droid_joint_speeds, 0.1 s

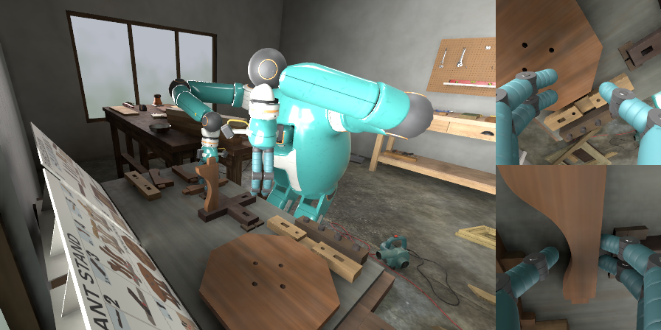R joints 105 57 -89 125 75 -72 4, 420 -91 836, 16 5 -99, 0 100 5, 38, tips 0 -28 145, 12 27 146, -12 27 146. L joints 101 75 -58 94 -81 103 -83, 521 287 1015, 0 0 -100, -61 -80 0, 41, tips 0 30 145, 12 -28 146, -12 -28 146. Torso joints 422. Base. Camera 870 629 1248, -63 -69 -36, -75 66 5

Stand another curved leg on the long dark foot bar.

[0.00, 0.01, 0.00, 0.00, 0.01, 0.00, -0.01, 0.69, 0.000, 0.000, 0.000, 0.000, 0.000, 0.000, 0.000, 0.000, 0.000, 0.00, 0.00, 0.00, 0.00, 0.00, 0.00, 0.01, 0.68, 0.000, 0.000, 0.000, 0.000, 0.000, 0.000, 0.000, 0.000, 0.000, 0.000, 0.000, 0.000, 0.00]
